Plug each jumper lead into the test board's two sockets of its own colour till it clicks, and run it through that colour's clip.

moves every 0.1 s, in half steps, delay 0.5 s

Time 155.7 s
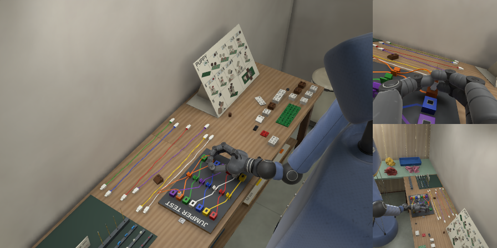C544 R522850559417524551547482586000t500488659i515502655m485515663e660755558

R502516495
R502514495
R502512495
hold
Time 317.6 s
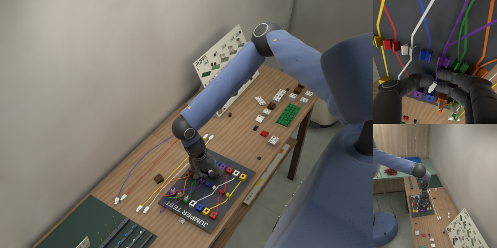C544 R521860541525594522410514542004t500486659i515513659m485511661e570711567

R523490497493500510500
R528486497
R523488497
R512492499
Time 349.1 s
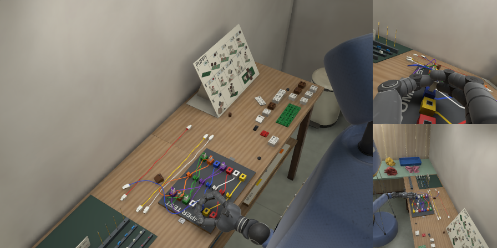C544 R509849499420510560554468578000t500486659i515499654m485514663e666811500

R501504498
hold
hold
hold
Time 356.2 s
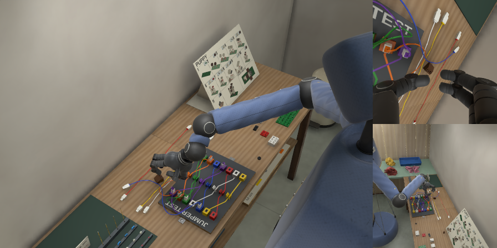C544 R472843531455584529411454495019t500478658i515520660m485520660e609762560

R453498501517408466500
R453498501514408469500
R453498501511408470500
R454498499508410473500
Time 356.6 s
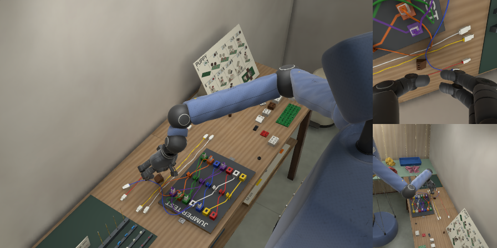C544 R462843531466592520427488432019t500478658i515520660m485520660e588749562

R457500498506410476500e420456478
R457500498503410479500e422456474
R456498500501412483500
R458506501498416484500
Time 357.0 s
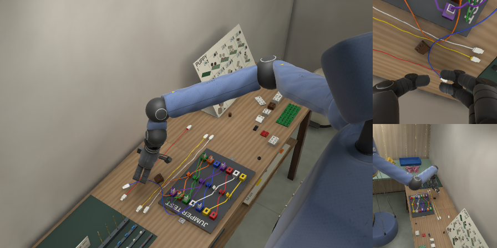C544 R452844531478597511487508401019t500478658i515520660m485520660e570739560

R464524502497424488500
R474540499497446492500
R490552498499474497500
R499544497
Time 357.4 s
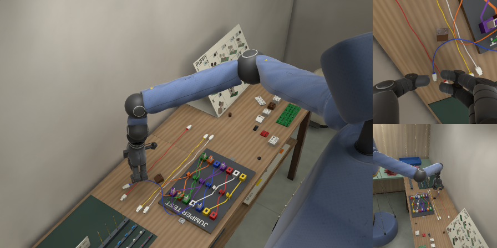C544 R442845531489599502553507415019t500478658i515520660m485520660e553730554

R503522497
hold
R501496498502500501500
hold
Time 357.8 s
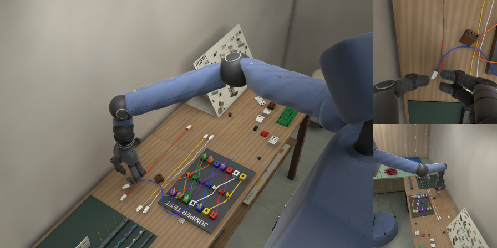C544 R437853532496600496582501443019t500478658i515520660m485520660e541730547

R502506496
R502524495500502500500
R504534495500504500500
R503530497
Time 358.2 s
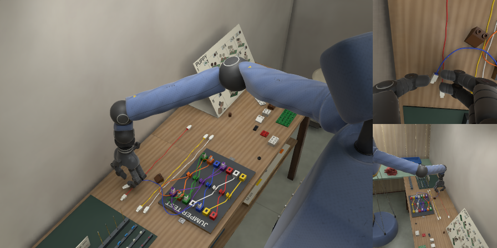C544 R437856532496600497582502443019t500478658i515520660m485520660e542732546

R502522496
R502518496
R502512496
hold
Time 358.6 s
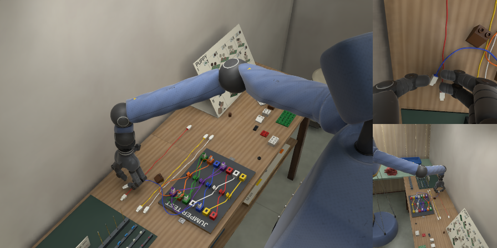C544 R437861531496600497582501442019t500478658i515520660m485520660e541734545

Ri500501502
hold
Ri500501503m500501501
Rt500505500i500497502m500496501
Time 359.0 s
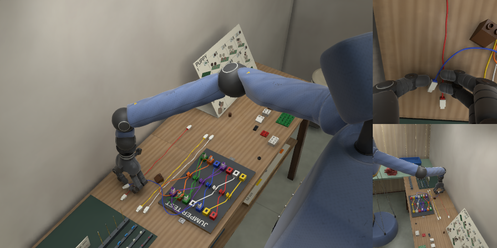C544 R438865531496600497581501442019t500478658i515520659m485520660e541737544

hold
Rt500505500i500501501m500496500
R498506499t500504500i500502501m500495500
Rm500495500
Rt500499500i500500501m500499500
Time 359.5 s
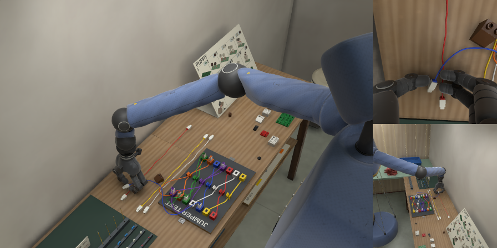C544 R438865531496600497581501442018t500479658i515519659m485519660e541737543

Rt500501498i500497500m500498499
Rt500504497i500495500m500496498
R499498497t500505497i500495499m500495498
R499486497i500496500
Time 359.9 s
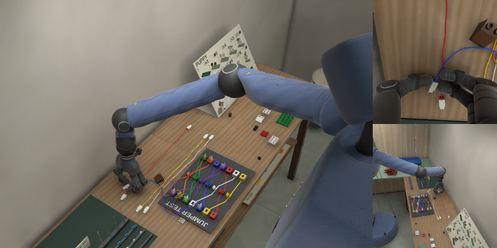C544 R438865531496600497581501442011t500485659i515519658m485516660e541737543

R499470497i500497500m500495499
R501452498t500504498
R501456498m500495498
R501476498i500498500m500494498
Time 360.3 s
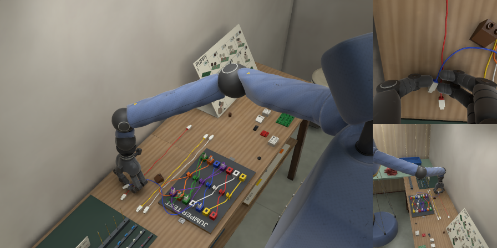C544 R438865531496600497581501442007t500486657i515516658m485515659e541737543

Rt500504499
hold
Rt500505498i500498499
R502498496m500493497
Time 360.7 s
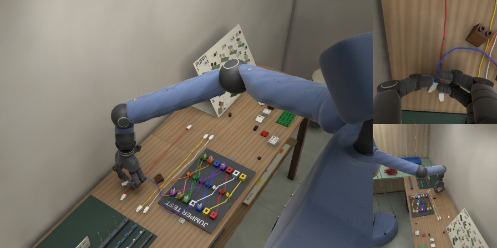C544 R438858532495600497581502442006t500486657i515514658m485515660e542733546

hold
R503498497t500505498
hold
hold
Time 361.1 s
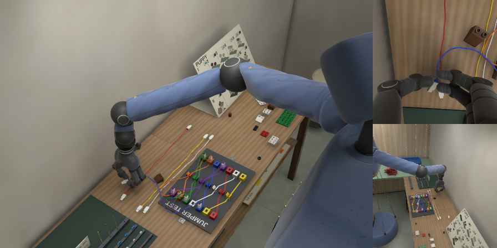C544 R437857531496600497581502442005t500487657i515513658m485515660e542733546

Rt500503498i500500501m500494497
Rt500501499i500501501m500495498
hold
hold
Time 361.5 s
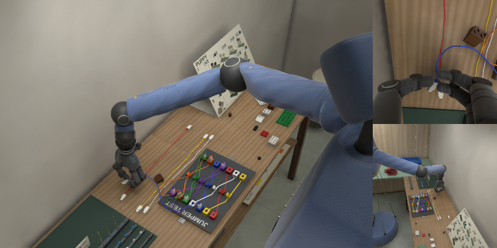C544 R438857531496600497581502442004t500487657i515512658m485515661e542733546

hold
R501512498
R501528498
R500534496
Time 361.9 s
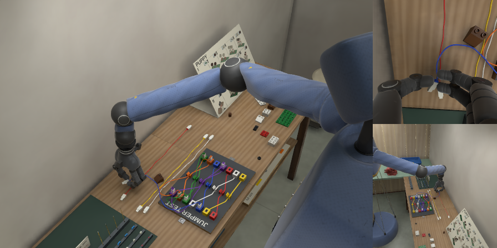C544 R438857531496600497581502442005t500486658i515513659m485515661e542733546

R499528497
R501514498
hold
hold
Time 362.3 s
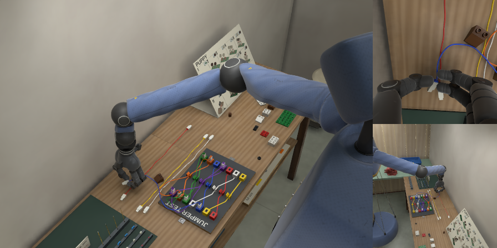C544 R438861531496600497581501442005t500486658i515513659m485515661e542734545

hold
hold
Rt500502499i500501500m500497498
Rt500498500i500503501m500500499
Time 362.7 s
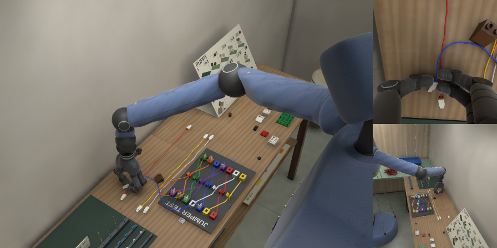C544 R438865531496600497581501442005t500486658i515513659m485514660e541737544

Rt500494501i500506502m500504500
Rt500493501i500506501m500506500
Rt500493500i500506501m500506500
Rt500497500i500506501m500505500
hold
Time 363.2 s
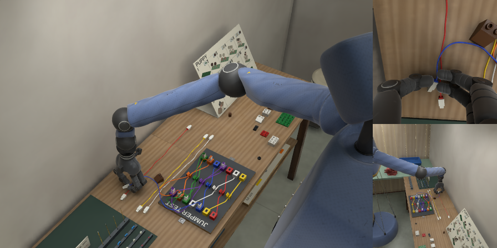C544 R438865531496600497581502442005t500486658i515513659m485514660e541737544

Ri500504502
R502490496
R502476496i500503502
R499466497i500501501m500499500
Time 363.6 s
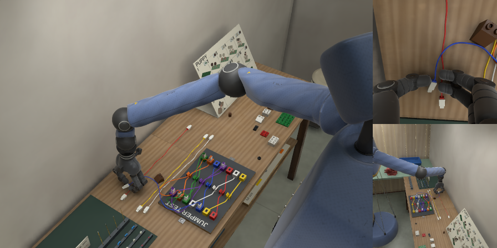C544 R438865531496600497581502442018t500478658i515518659m485519660e541737544

R498462499i500499499
R500470500i500498499
hold
hold
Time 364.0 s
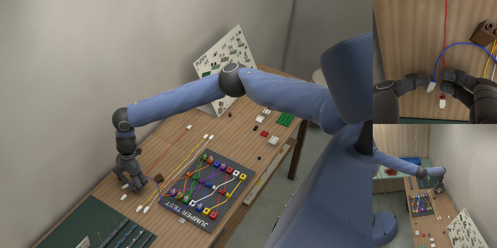C544 R438864531496600497581502442021t500478658i515522660m485521660e542736545

R500498496i500499500
hold
hold
R498514499500498500500
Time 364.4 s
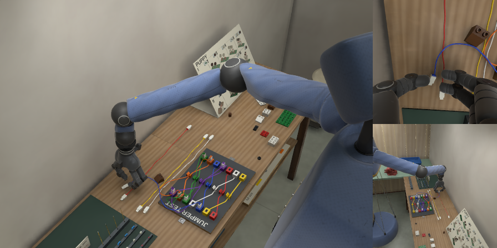C544 R438857531496600497581502442020t500478658i515521660m485521660e543733546

R496530498500496500500
R496530498500496500500
R496520498502498501500
R499516497
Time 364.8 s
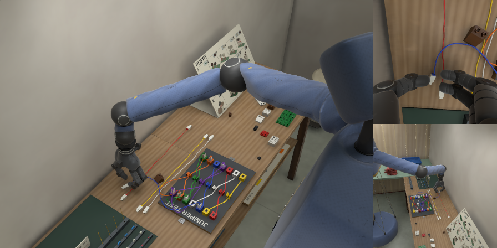C544 R438857531496600497581502442020t500478659i515520660m485521660e542733546

R502516496e490506489
R501508498e491502491
Rm500500501
hold
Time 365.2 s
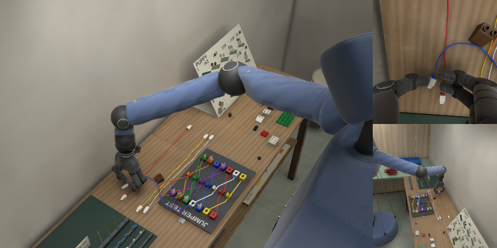C544 R437863531496600496583501444020t500478659i515520660m485521660e541736544

hold
Ri500501502
Rt500504500i500497502m500497501
Rt500505500m500496501
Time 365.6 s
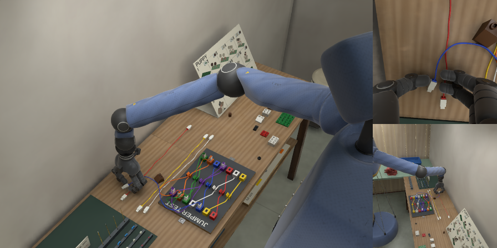C544 R437865531496600497583501444019t500478659i515520659m485520659e540736543

Ri500496501
Rt500504500i500502500m500495500
Rt500503500i500502500m500501500
Rt500499500i500500501m500500501
Rt500499499i500498501m500498500
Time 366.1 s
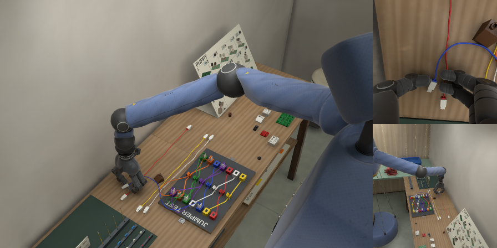C544 R437865531496600497583501444017t500480659i515519659m485520660e539736543

Rt500501498i500496500m500496499
Rt500505497i500494498m500494498
hold
Ri500496499
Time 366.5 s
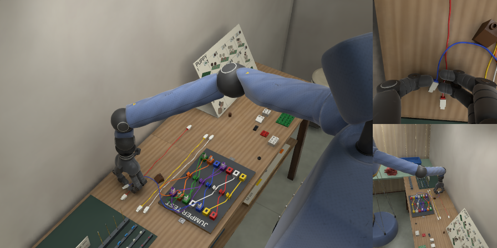C544 R437865531496600497583501444011t500485659i515519659m485518659e540736543

hold
Ri500498500
R501492498t500503499m500495499
R501478498i500498500
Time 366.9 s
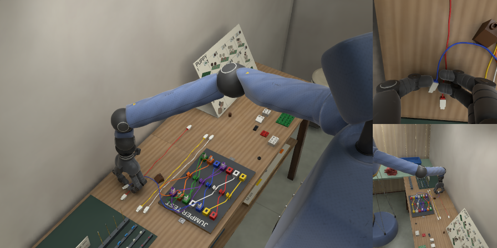C544 R437865531496600497583501444007t500486657i515516658m485516658e540736543

R498460499i500498500m500495499
R499450497t500504499i500498500
R502466496i500498500m500495499
Rt500504498i500498500m500494498
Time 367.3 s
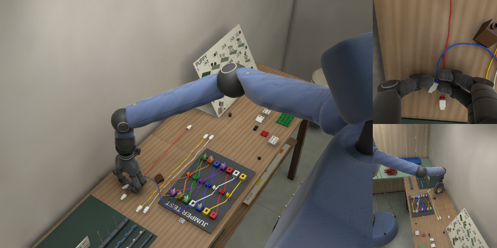C544 R437865531496600497583502444005t500487656i515513657m485516658e540736543

Rt500504498i500498500
R499496497
Rt500505498
Ri500498500m500493498
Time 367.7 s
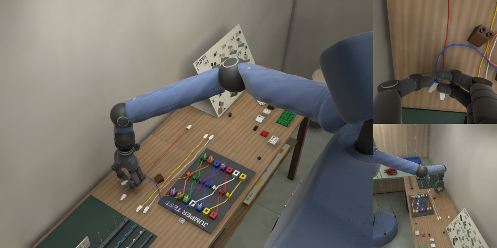C544 R437857531495600497583502444004t500487657i515512658m485515660e541732546

hold
R498496499
hold
Rt500504498
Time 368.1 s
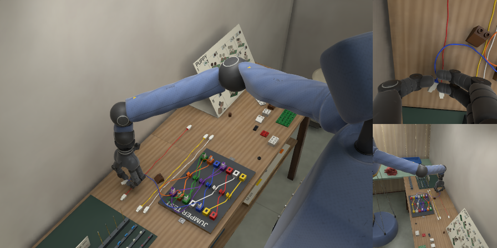C544 R437857531496600497583502444003t500487657i515511658m485515660e541732546

Rm500494498
Rt500503499i500501500m500495498
R502480496t500502499
R502450496
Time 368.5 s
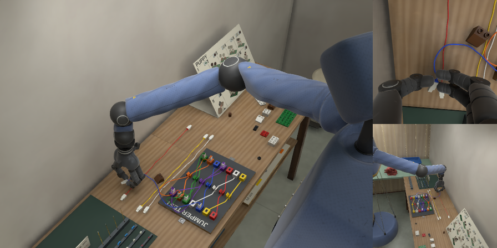C544 R437857531496600497583502444002t500488658i515510659m485515661e541732546

R505420485501514498500t500502499i500501500m500496498
R513398462503538499500
R517388442505556498500
R521386437505564498500i500499500m500495498e503480508
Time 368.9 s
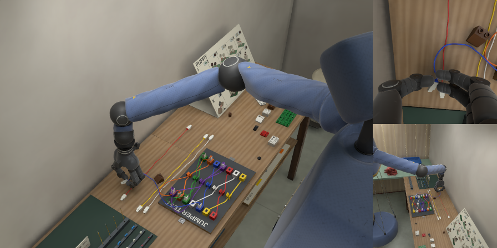C544 R437856531496600497583502444003t500487658i515511659m485515661e541731546

R521390433505566498500t500503499e493476501
R520394435504566500500e482442501
R516394435504564500500e474402499
R518398434504564500500t500502499e466388492
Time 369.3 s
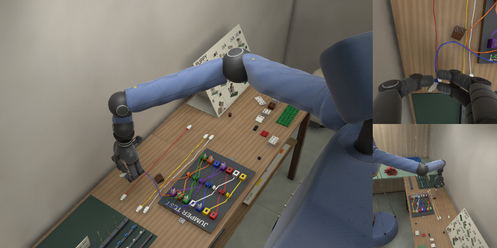C544 R439836525495600501567504426004t500487658i515512659m485515661e545723551

R521400428504564502500m500496498e464386486
R523404427504564502500i500501500e469388482
R527414420502566501500t500501499e469398475
R527420409499566502500e465388465
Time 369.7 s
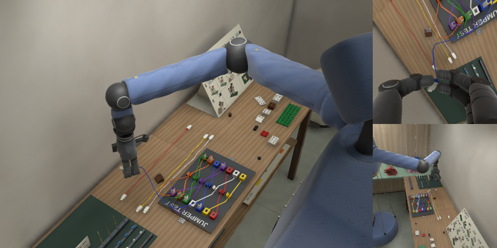C544 R443813512495600506524507403003t500487659i515511659m485515661e543711552

R530436402497564501500t500502499e465384456
R532442394496564500500i500499500m500495498e461374441
R538452385495566498500t500504498e462404442
R539458382495566498500e464426443
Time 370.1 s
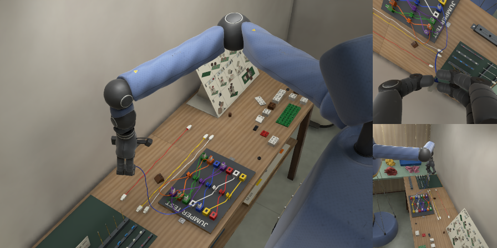C544 R448793497496599511476510403004t500487659i515512659m485515661e536686549

R540466384496566498500t500503498e466458452
R539474388497568497500t500502499m500496498e464474453
R542524416499570493500e461474445
R543582453504570491500e459484445
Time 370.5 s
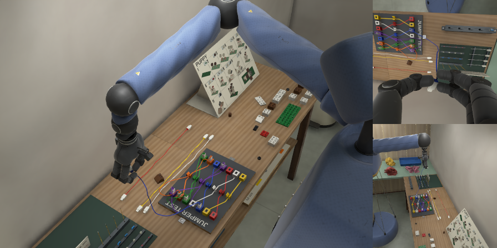C544 R456781475500599511434508425004t500487659i515512659m485515661e529662537

R540622494509560491500e461520461
R532636523510548491500i500501500e466566487
R529638539510542493500t500501499e475596507
R533638545510538493500m500497498e483606514
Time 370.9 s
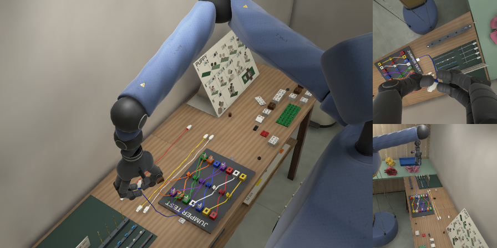C544 R465778454507599508406509466004t500487659i515511659m485515661e521652526

R541622555511532496500t500502499m500496498e496594520
R550604566512524499500i500499500e514580537
R558578576508516501500t500504498i500498499m500495497e539572559
R566556584505508502500
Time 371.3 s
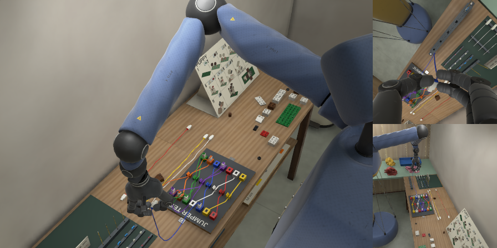C544 R472807457517598511402517506004t500487659i515512659m485515661e513664521

R569542592505502504500m500495498
R569532596505500504500e567512567
R571530597505500504500t500503498m500496498e573508567
R569530596i500500501e575506564
